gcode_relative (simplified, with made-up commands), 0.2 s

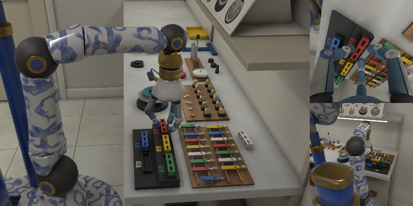R 367 90 57, -4 -3 -100, 100 2 -4, 32, tips 0 -25 146, 20 12 147, -20 12 146. Base. Camera 285 -687 596, 5 85 -52, 100 -6 0

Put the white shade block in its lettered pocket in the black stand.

G91 G1 X23.2 Y-4.6 Z14.1 A0.8 B-3.4 C0.3 S34.4
